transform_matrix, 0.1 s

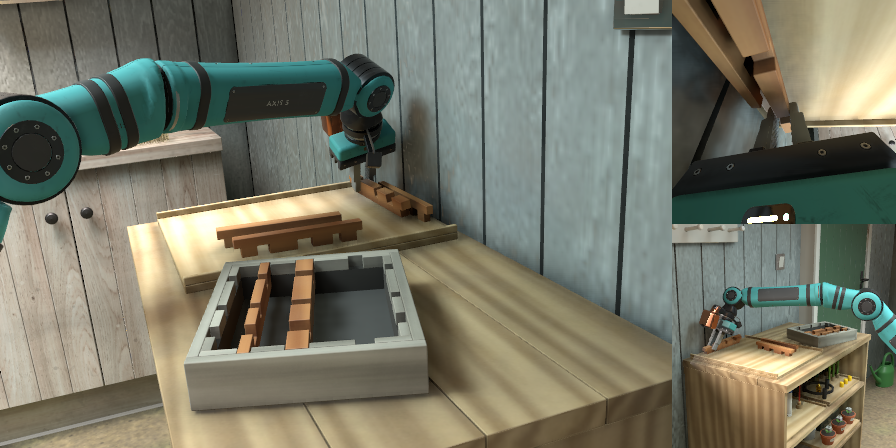R 1002 435 41, 16 49 -85, -98 3 -17, 16. Camera 514 -702 348, 34 89 -30, 92 -37 -8
matrix: 0.063 -0.984 0.165 1.002 -0.869 0.027 0.494 0.435 -0.490 -0.174 -0.854 0.041; gripper: 0.016

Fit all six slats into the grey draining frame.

matrix: 0.059 -0.984 0.166 0.998 -0.870 0.031 0.492 0.428 -0.489 -0.174 -0.855 0.081; gripper: 0.000
